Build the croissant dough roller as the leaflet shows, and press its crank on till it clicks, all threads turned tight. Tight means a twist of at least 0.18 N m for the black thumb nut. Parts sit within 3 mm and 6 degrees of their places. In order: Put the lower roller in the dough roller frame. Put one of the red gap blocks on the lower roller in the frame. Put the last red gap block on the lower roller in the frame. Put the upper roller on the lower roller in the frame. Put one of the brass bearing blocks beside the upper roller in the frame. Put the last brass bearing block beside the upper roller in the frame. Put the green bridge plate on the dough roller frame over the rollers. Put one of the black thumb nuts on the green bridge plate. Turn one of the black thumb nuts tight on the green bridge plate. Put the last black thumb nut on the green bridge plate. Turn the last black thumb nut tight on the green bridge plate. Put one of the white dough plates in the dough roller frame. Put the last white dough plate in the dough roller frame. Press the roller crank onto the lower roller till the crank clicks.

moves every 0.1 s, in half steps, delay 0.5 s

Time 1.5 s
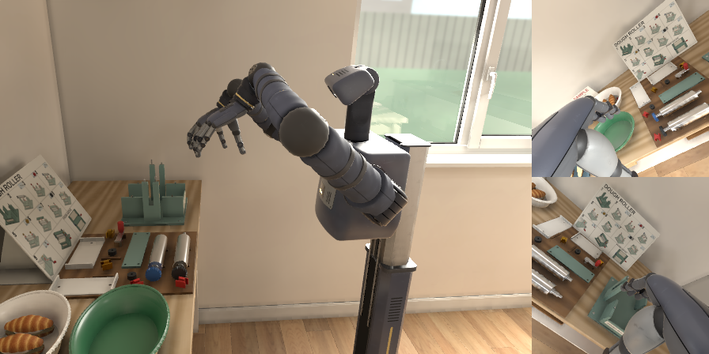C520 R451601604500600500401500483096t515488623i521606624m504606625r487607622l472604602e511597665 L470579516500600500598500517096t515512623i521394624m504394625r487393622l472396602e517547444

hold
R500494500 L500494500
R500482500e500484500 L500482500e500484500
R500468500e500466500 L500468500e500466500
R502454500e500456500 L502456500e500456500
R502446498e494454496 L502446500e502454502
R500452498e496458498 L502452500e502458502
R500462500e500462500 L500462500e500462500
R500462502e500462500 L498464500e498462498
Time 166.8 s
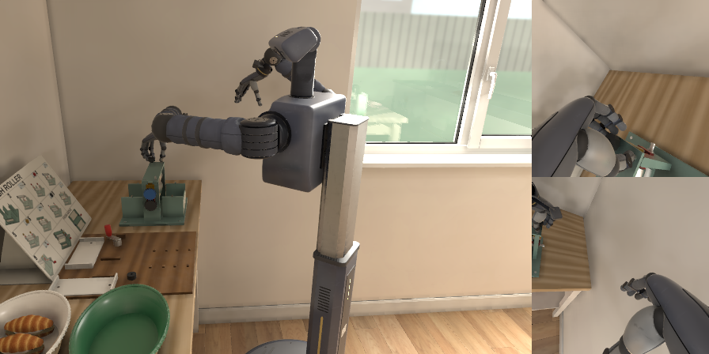C520 R484578699500600500414500551096t515488623i521606624m504606625r487607622l472604602e569574707 L392633665500600499587499451030t515475624i521431625m504429625r487427622l472428609e426579573

R500500500 L543500508t498498500
L542500550
L545500574t501500500
L538502568i501508500
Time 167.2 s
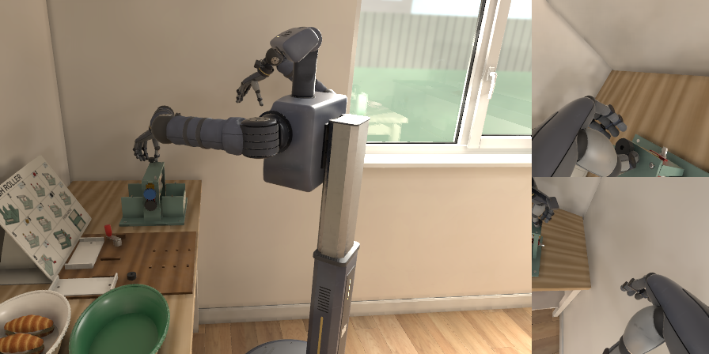C520 R484578699500600500414500551096t515488623i521606624m504606625r487607622l472604602e569574707 L383633656500600500587500452033t518479625i521431625m504431625r488430622l472428609e420578563

R507500504 L496500536i500503500
L454498496i500501500
R499498496 L439498454i500499500e480496469
L455500433e466496441
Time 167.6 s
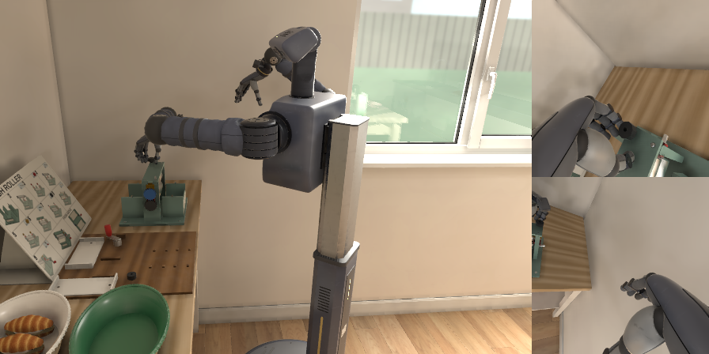C520 R483578698500600500414500551096t515488623i521606624m504606625r487607622l472604602e569574707 L389633658500600500588500452033t514475624i521426626m503427626r488430622l472428609e423578568

R495500495 L493502437e466492433
L524502458t494495499e477498448
L543498509t498498500e500496498
L542498550
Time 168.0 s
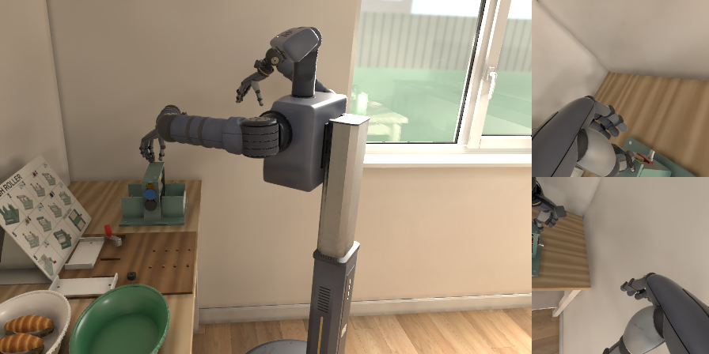C520 R485578700500600500414500551096t515488623i521606624m504606625r487607622l472604602e570574707 L386633663500600499587499451029t515475624i521431625m504431625r488430622l472428609e424579570

L546500572
L538502568i501507499
R505500503 L496502536
L454500496i500501500
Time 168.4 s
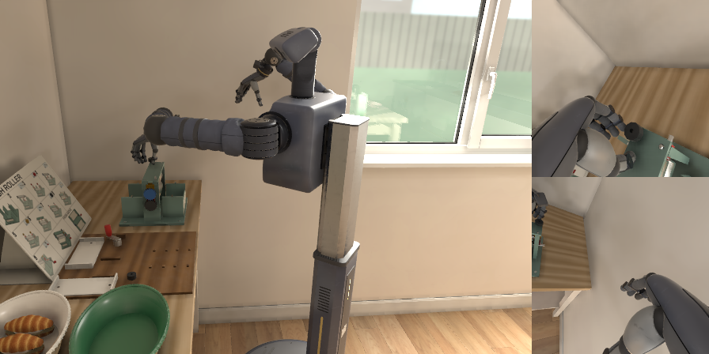C520 R484578698500600500414500551096t515488623i521606624m504606625r487607622l472604602e569575707 L385633653500600500587500452030t515476624i521431626m504431625r488430622l472428609e419578561

L438498456
L455500435
L493502437e467494437
R497500497 L524502456t494495499e476490452
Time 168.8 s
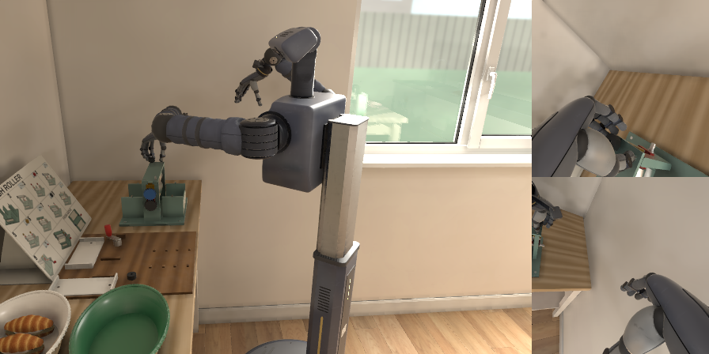C520 R484578699500600500414500551096t515488623i521606624m504606625r487607622l472604602e569574707 L392633665500600499587500451030t515475624i521431625m504430626r487427622l472428609e426579573

L543500508t499498500
L542500550
L545498574t501500500
L538500568i501507499
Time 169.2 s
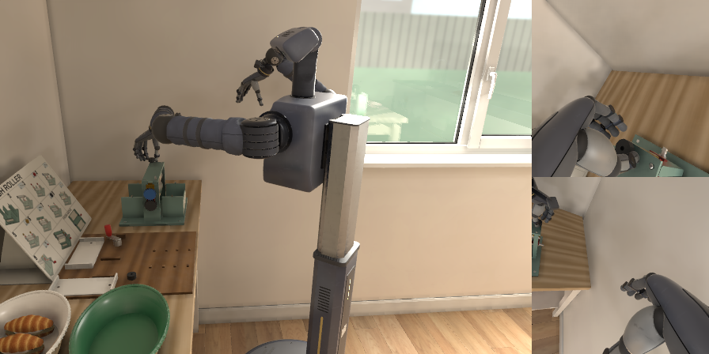C520 R485578699500600500414500551096t515488623i521606624m504606625r487607622l472604602e570574707 L383633656500600500587500452032t517479625i521431626m504431625r488430622l472428609e420579563

R507500504 L498500536
L454500496
L438498456e481494465
L455500435
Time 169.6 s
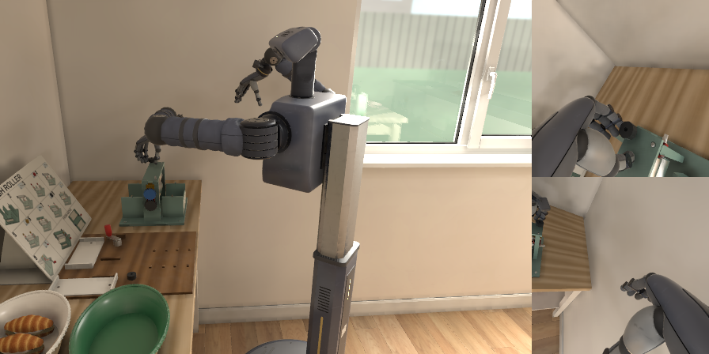C520 R483578698500600500414500551096t515488623i521606624m504606625r487607622l472604602e569574707 L389633658500600500588500452033t515475625i521426626m503427626r488430622l472428609e423579568

R495498495 L493500439
R497498497 L524500458t494495499i500499500
L543500508
R503502503 L543500548t499500500
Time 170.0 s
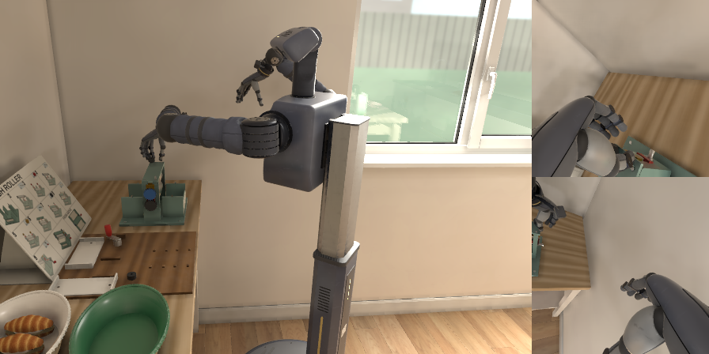C520 R485578700500600500414500551096t515488623i521606624m504606625r487607622l472604602e570575707 L386633663500600499587499451029t515475624i521431625m504431625r488430622l472428609e424579570

R505502505 L546500572i500503500
L538502568t501500500i500508499
L496500536i500503499
L454500496
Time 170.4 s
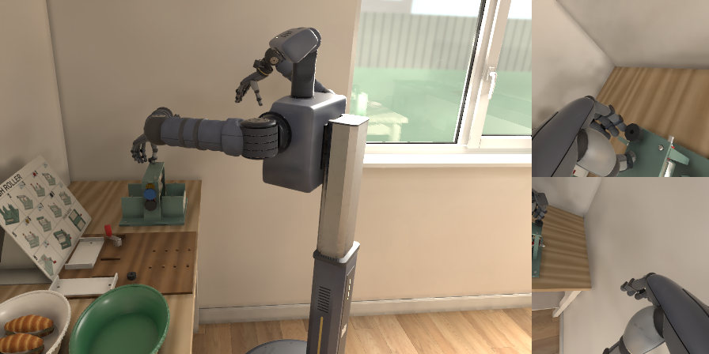C520 R484578698500600500414500551096t515488623i521606624m504606625r487607622l472604602e569575707 L386633653500600500588500452030t515476624i521430626m504431625r488430622l472428609e420578562

L438498456i500499500e481494465
L454500439
L486500452t497499500
L508500473t493494499
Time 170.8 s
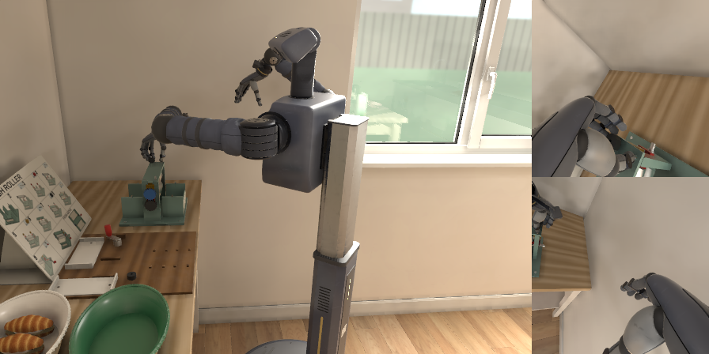C520 R484578699500600500414500551096t515488623i521606624m504606625r487607622l472604602e569575707 L392633665500600499587499451030t515476624i521431625m504430626r487427622l472428609e426579573

L515500495t498497500
L507500504t500499500
L503500503t501500500
hold
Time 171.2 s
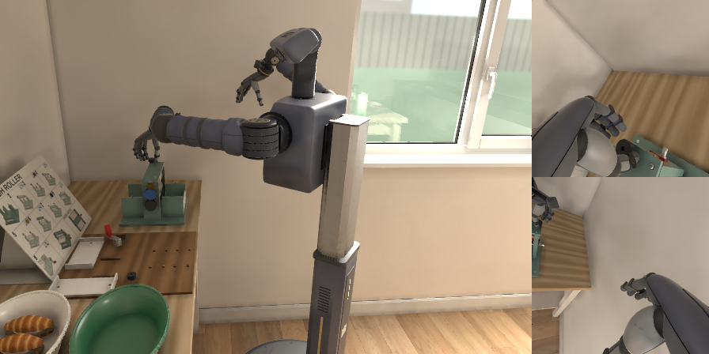C520 R484578699500600500414500551096t515488623i521606624m504606625r487607622l472604602e569575707 L383633657500600500587500451034t518480625i521431625m504431625r488430622l472428609e421579565

L501500494
L508500483
L516500483
L526500514
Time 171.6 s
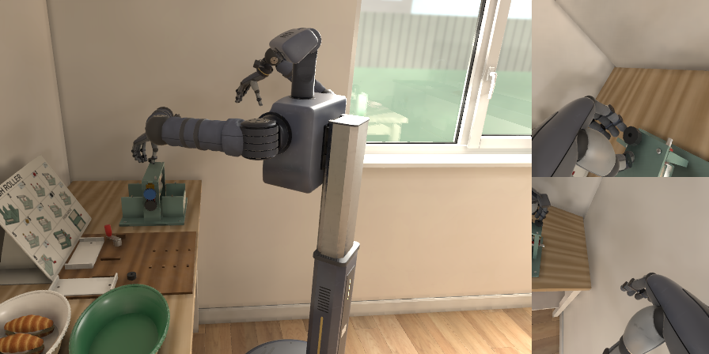C520 R484578699500600500414500551096t515488623i521606624m504606625r487607622l472604602e569575707 L385633655500600500587500452029t514475625i521431625m504431625r488430622l472428609e420579563

L534500549
L544500569i501504500
L537500566i501508499
L496500536i500503500e522496540
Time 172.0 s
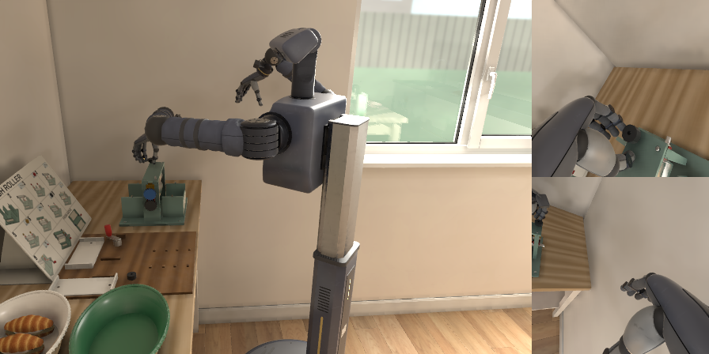C520 R484578699500600500414500551096t515488623i521606624m504606625r487607622l472604602e569575707 L386633653500600500588500452029t515475624i521431625m504431625r488430622l472428609e419579560

L454500496i500500499
L438498456i500499500
L455502435
L493500437
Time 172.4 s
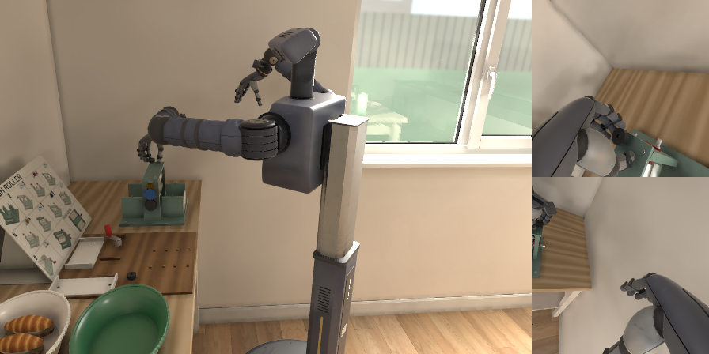C520 R483578699500600500414500551096t515488623i521606624m504606625r487607622l472604602e569575707 L391633662500600499588500452032t515475624i521430626m503427626r487428622l472428609e425579571

L524500456t493495499
R498500500 L543500508t498498500
R503500503 L542498550e521498544
L545500574e533492565
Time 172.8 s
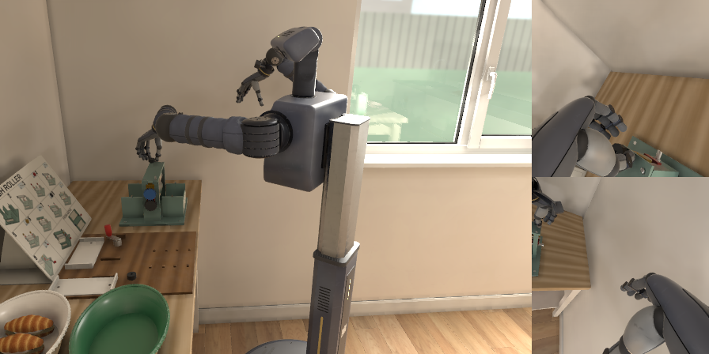C520 R485578699500600500414500551096t515488623i521606624m504606625r487607622l472604602e570574707 L385633660501600500587499451032t521478625i521431625m504431625r488430622l472428609e422579567

R505502507 L541500573t501500500i501507499e535498565
R507500506 L504498546i501505500e524502538
L460498503i500501500
L440498458
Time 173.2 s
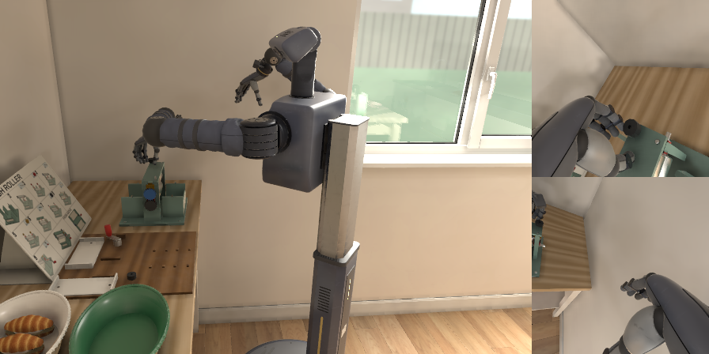C520 R484578698500600500414500551096t515488623i521606624m504606625r487607622l472604602e569574707 L387633653500600500588500452030t514476624i520429626m504431625r488430622l472428609e420579561

R493498492 L453500436502496500500i500499500
L485502456502482500500
R497500497 L507502479498468502500t490497499
R498500500 L520500502498464500500t492495499
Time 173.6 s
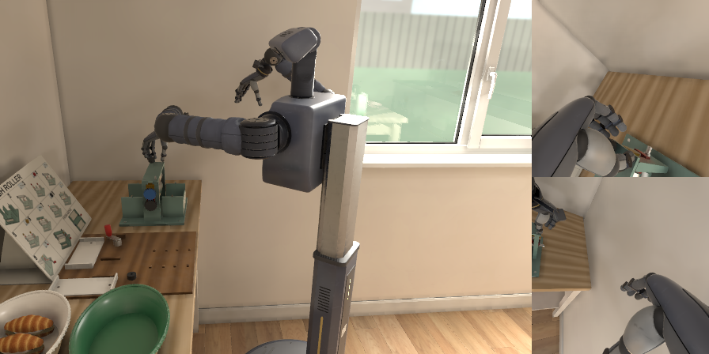C520 R485578700500600500414500551096t515488623i521606624m504606625r487607622l472604602e569575707 L390633665500600499587500452029t515475625i521432625m504431626r488430622l472428609e425579573

L517500514500464500500t498498500
R503502503 L512500513500464500500
R502500500 L505500503500468500500t502501500
L500500498500480500500
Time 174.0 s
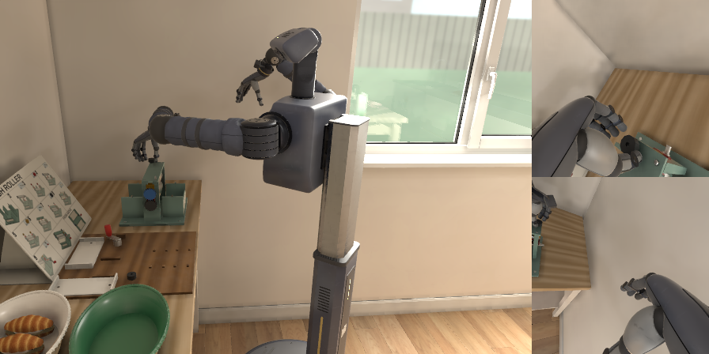C520 R484578699500600500414500551096t515488623i521606624m504606625r487607622l472604602e569575707 L384633656500600500591500460032t518478625i521431625m504431625r488430622l472428609e422579567

hold
L500500500
Lt500495500i500505500m500505500r500505500l501505500
hold
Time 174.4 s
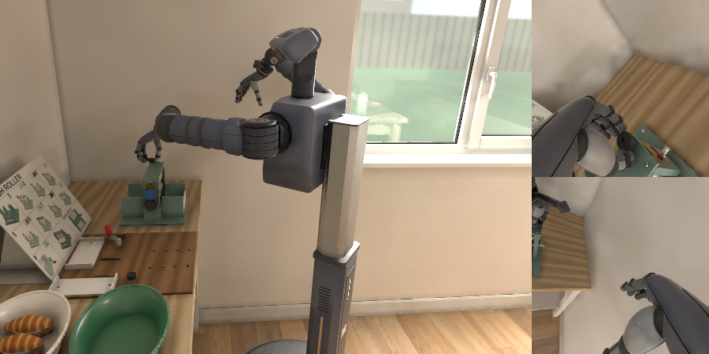C520 R484578699500600500414500551096t515488623i521606624m504606625r487607622l472604602e569575707 L386633658500600500599500483029t514475625i521431625m504431625r488430622l472428609e426579573

Lt500495500i500506500m500505500r500505500l500505500
Lt500501500i500501500m500506500r500506500l500505500
Lt500501500l500506500
Lt500498499i500503499m500501499r500506500l500506500
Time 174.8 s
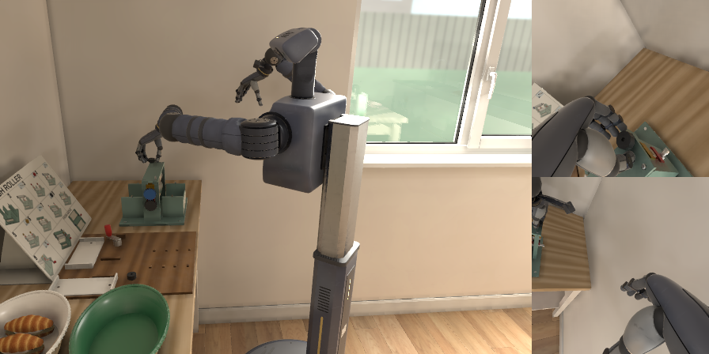C520 R484578699500600500414500551096t515488623i521606624m504606625r487607622l472604602e569575707 L386633658500600500600500492029t515476624i521431626m504431625r488430622l472428609e428579576

Lt501483496i499511497m501504498
Lt503472491i499517495m501507497
Lt503472490m500508497
Li499518494m500509496r500501500l500501500
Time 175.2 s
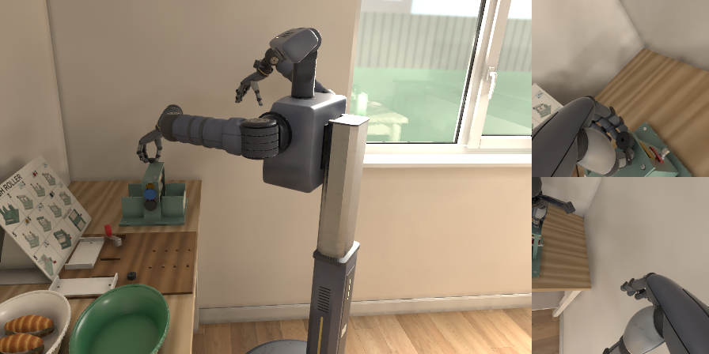C520 R484578699500600500414500551096t515488623i521606624m504606625r487607622l472604602e569575707 L386633658500600500600500491022t515473625i521434626m504437626r488438622l472435610e428579576

Lt503473489i499519493
Lt503473489m501509496
L498498500500502500500
L498498500500510500500e494492490
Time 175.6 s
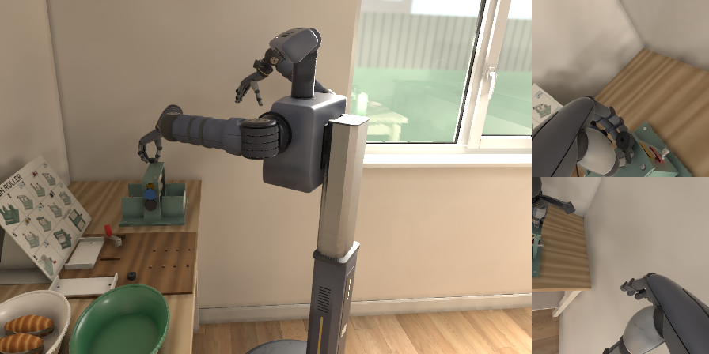C520 R484578699500600500414500551096t515488623i521606624m504606625r487607622l472604602e569575707 L387633658500600500600500491018t515470624i521435626m504438626r488443622l472440609e428579576

L498500500500524500500t503471488i498520493
L498500500500548500500t503467486i498522492m501510496
L498498500500566500500t504464483i498524491m501510496
L500500502500574500500
L499500504500576498500t500465483i499525490e479504456
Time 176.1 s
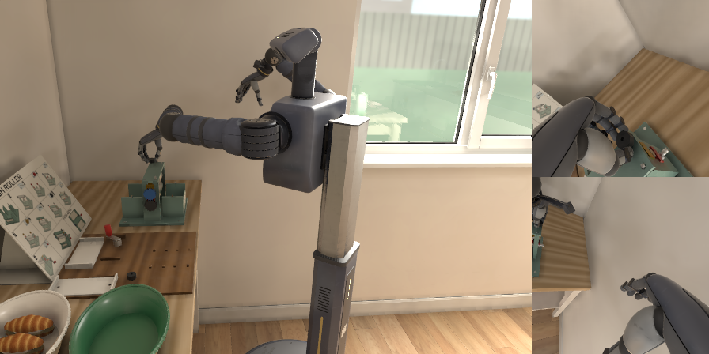C520 R484578699500600500414500551096t515488623i521606624m504606625r487607622l472604602e569575707 L387633658500600500599500488017t516470624i522436626m504439625r488443622l472441609e427579575

L501498504500576498500t497465484i500526490
L503498507502576500500t494466484m501506497
L503498505502576500500
L503498505500576498500t491467484i503527489
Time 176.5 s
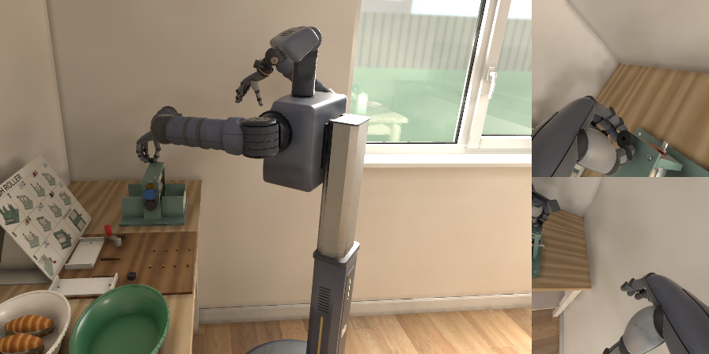C520 R484578699500600500414500551096t515488623i521606624m504606625r487607622l472604602e569574707 L386633657500600499589500454015t520468624i520435626m504441625r488443622l472441609e423579568

L505498507500578498500
L507498508500572500500t487468484i503528489m500504498
L509498506500544500500
L511498505500516498500t485468483i503529488m500502498
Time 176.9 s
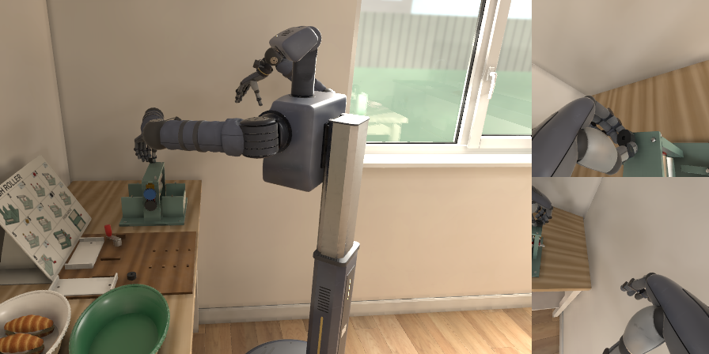C520 R484578699500600500414500551096t515488623i521606624m504606625r487607622l472604602e569574707 L386633657500600500544500410012t525466623i517434626m504443624r488443622l472441609e419582559

hold
Lt484468483
Li502528489m501502499
hold
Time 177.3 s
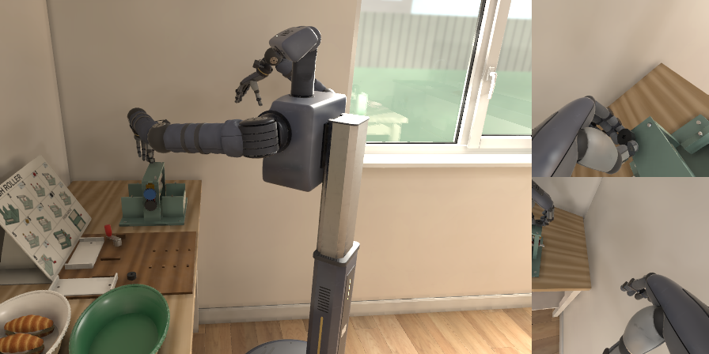C520 R484578699500600500414500551096t515488623i521606624m504606625r487607622l472604602e569574707 L385633658500600500502500400011t526466623i517434626m504445624r488443622l472441609e422585564

L509498504
hold
hold
L502498500500500500500
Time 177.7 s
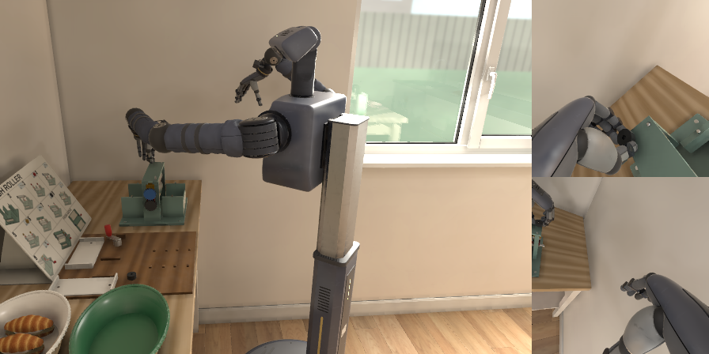C520 R484578699500600500414500551096t515488623i521606624m504606625r487607622l472604602e569574707 L385633658500600501500501400013t523467623i519434626m504444623r488443622l472441609e422585565

hold
hold
hold
L500500500500500500500
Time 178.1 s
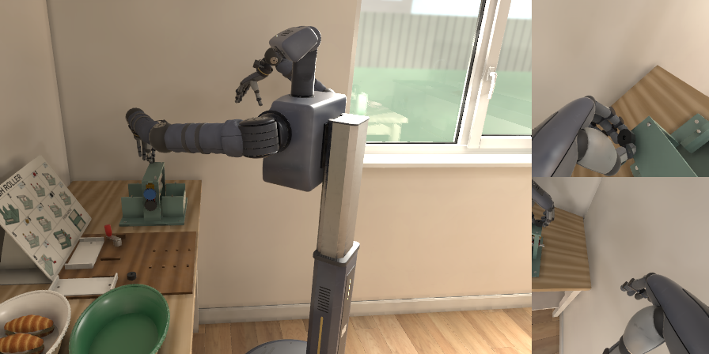C520 R484578699500600500414500551096t515488623i521606624m504606625r487607622l472604602e569574707 L385633658500600501500501400014t521468623i521434626m504444624r488443622l472441609e422585566

hold
hold
hold
Lt493469486i499525490m500502499
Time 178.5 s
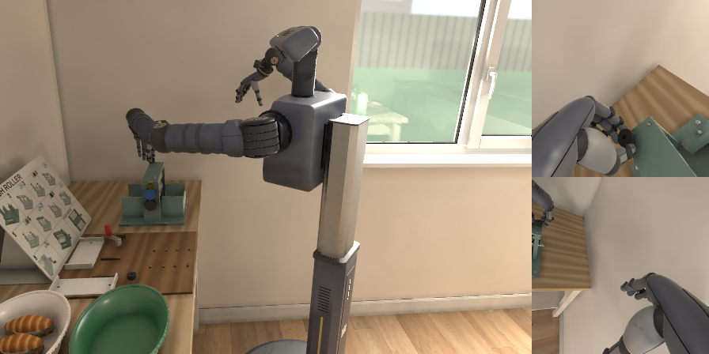C520 R484578699500600500414500551096t515488623i521606624m504606625r487607622l472604602e570574707 L385633658500600501501501400014t521468623i521434626m504444624r488443622l472441609e422585565

L503498503498506500500t494486496i500512497m500501500
L509498504496508499500t500501500i499500500m500499500
L511498505496508499500t499501500i499498500m500498500r500498500l500498500
Lt499502500i500497500m500497500r500496500l500496500
Lt499502499i501496499m500496500r500495500l500495500
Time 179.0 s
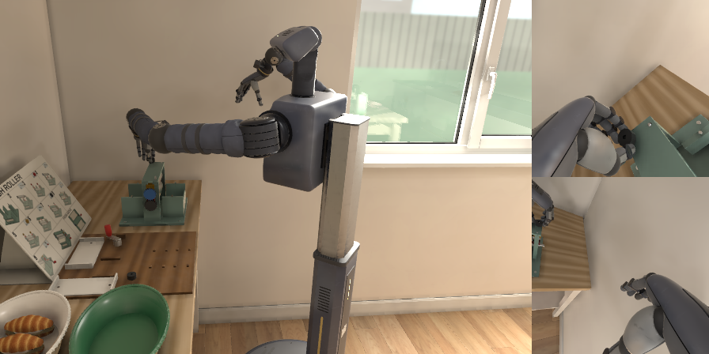C520 R484578699500600500414500551096t515488623i521606624m504606625r487607622l472604602e570574707 L385633658500600502503502400014t521468623i522434626m504443624r488443622l472441609e422586564

Lt497506500i500495500m500489501r500490500l500491500
Lt495506500i500498500m500487501r500490500l500491500
Lt495504501i500501500m500489501l500493500
Lt497501500i500502499m500497500
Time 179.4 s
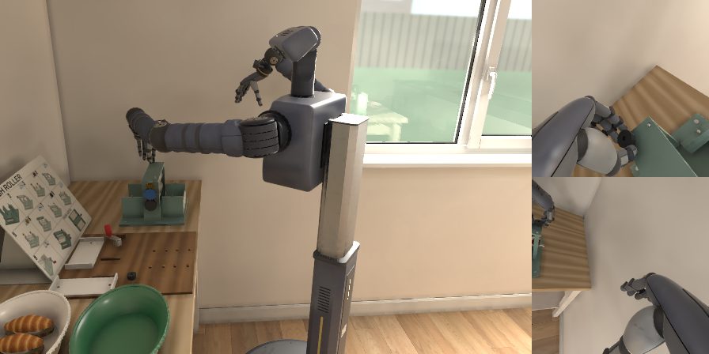C520 R484578699500600500414500551096t515488623i521606624m504606625r487607622l472604602e569574707 L385633658500600500499500400019t521471624i521431626m504442624r488442622l472439609e423585566

Lt499499500i500502499m500501500
hold
Lm500502500
Lt499500500m500501500
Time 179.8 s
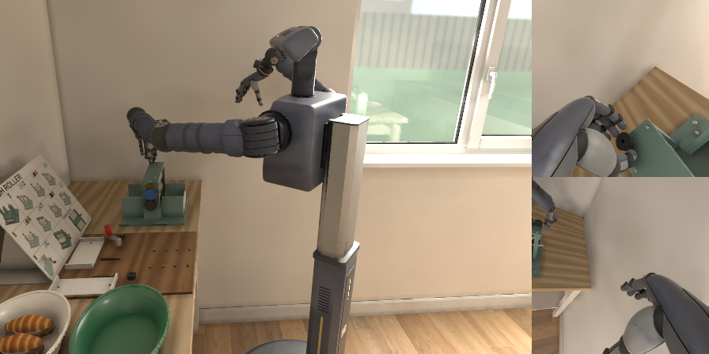C520 R484578699500600500414500551096t515488623i521606624m504606625r487607622l472604602e570574707 L386633659500600500498500400033t517477624i521428626m504429625r488431622l472429610e423585566

hold
L500482500
L500460498t500501500i500499500m500498500r500498500l500498500
L501460476500492500500
L506478444500482500500i500499500m500499500
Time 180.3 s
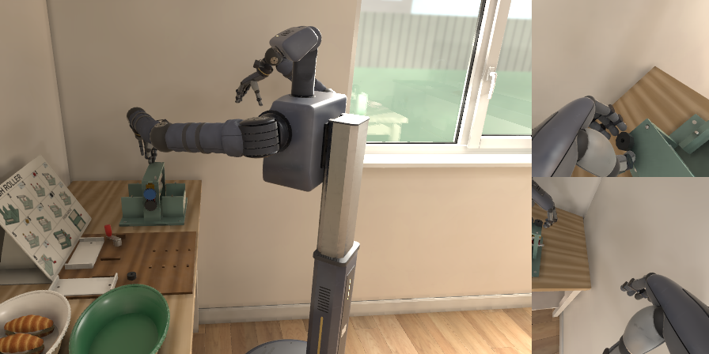C520 R484578699500600500414500551096t515488623i521606624m504606625r487607622l472604602e570574707 L386633658500600500498500400031t516476624i521430625m504430625r488430622l472428610e423585566

L508492418500474500500
L511500402500468498500e468498376
L514504399500466498500e478492376
L518506400500466498500
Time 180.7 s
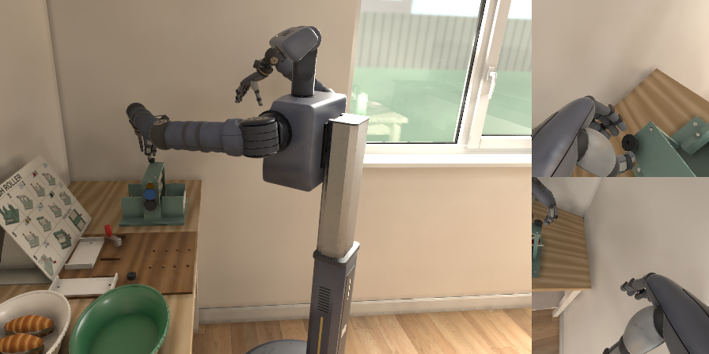C520 R484578699500600500414500551096t515488623i521606624m504606625r487607622l472604602e569574707 L386627657500600500501500400033t515477624i521429625m504429625r488428622l472427610e421583563

L518504402500466498500
L516506399498466500500
L514506399498466500500
L514506399500466498500
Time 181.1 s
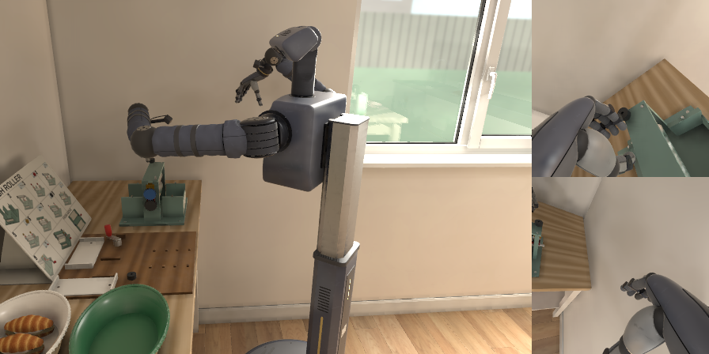C520 R484578699500600500414500551096t515488623i521606624m504606625r487607622l472604602e569574707 L388627637500600500523500403033t515477624i521429625m504429625r488428622l472426610e414582537

L514510399500466498500
L514516401498466498500
L513524403498466500500
L513532405498468500500e535494424
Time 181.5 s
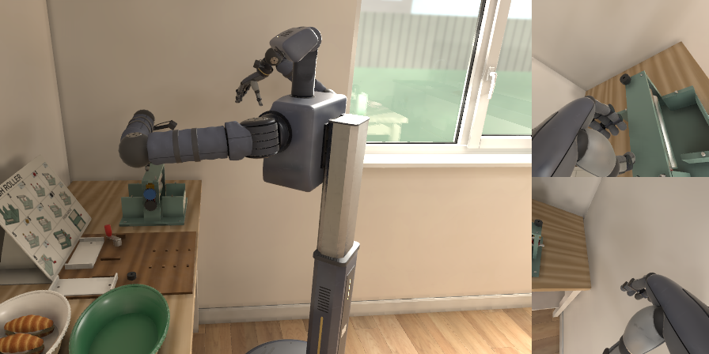C520 R484578699500600500414500551096t515488623i521606624m504606625r487607622l472604602e569574707 L392628615499600500548500412033t515477624i521429625m504429625r488428622l472426610e415582513

L513536405498468500500
L513534405500468500500
L513536405500468498500
L513536405498468498500
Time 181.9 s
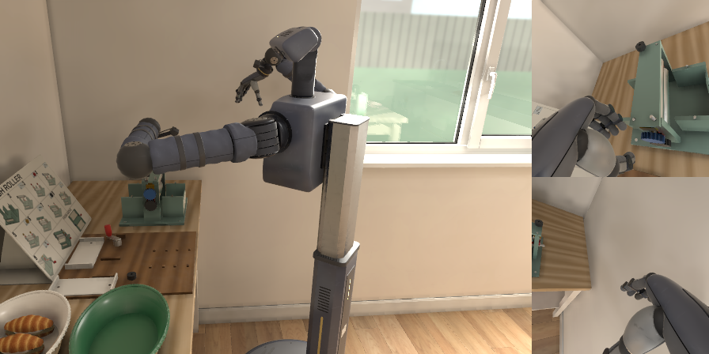C520 R484578699500600500414500551096t515488623i521606624m504606625r487607622l472604602e569574707 L395631593500600500569500427033t515477624i521429625m504429625r488428622l472426610e421583494

L513536405498468500500
L513536405498468500500
L513536405500468500500
L513534406500468500500
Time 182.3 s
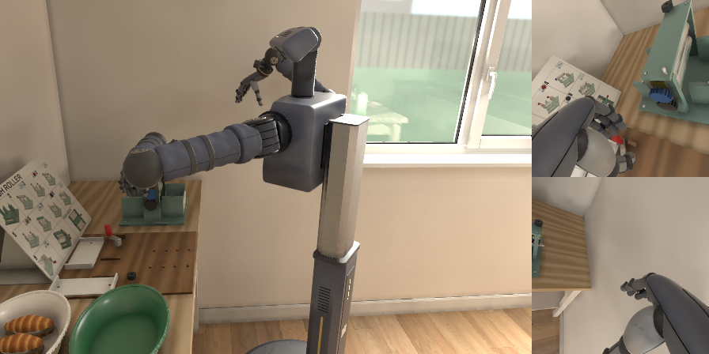C520 R484578699500600500414500551096t515488623i521606624m504606625r487607622l472604602e569574707 L397639572500600501584500446033t515477624i521429625m504429625r488428622l472426610e431582478

L513534405498468500500
L513536405498468500500
L513536405500468500500
L513536405500468500500
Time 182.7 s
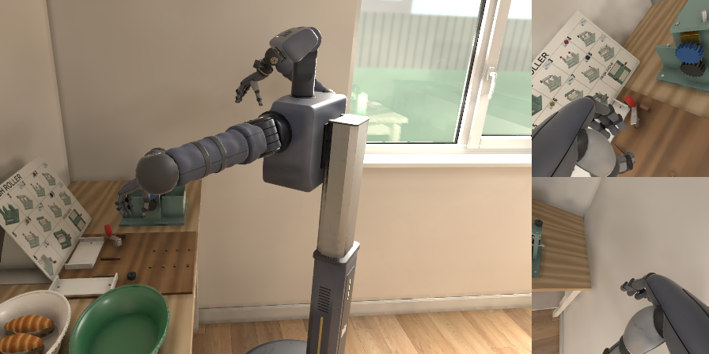C520 R484578699500600500414500551096t515488623i521606624m504606625r487607622l472604602e569574707 L400646553500600500594500466033t515477624i521429625m504429625r488428622l472426610e439580469

L511532414500470500500
L509528432500476500500
L506520456498486500500
L502510480498494500500
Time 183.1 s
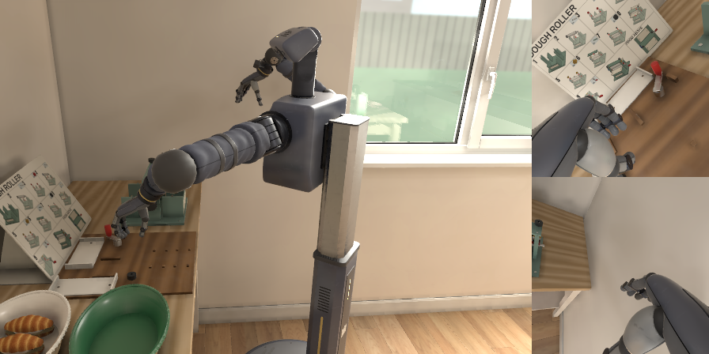C520 R484578699500600500414500551096t515488623i521606624m504606625r487607622l472604602e569574707 L403655530500600500600500493033t515477624i521429625m504429625r488428622l472426610e453573458

hold
hold
hold
hold
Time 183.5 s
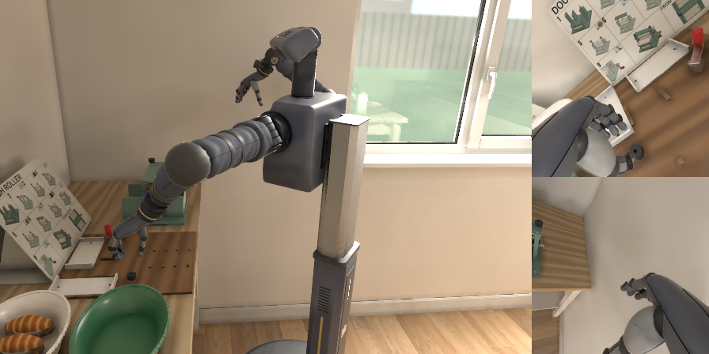C520 R484578699500600500414500551096t515488623i521606624m504606625r487607622l472604602e569574707 L405661514500600500599500510033t515477624i521429625m504429625r488428622l472426610e459569455

L500520500t500502500i500498500m500498500r500498500l500498500
L500542502
L500552502t500502500
L500550500t500496500i500504500m500504500r500505500l500504500
L500542500
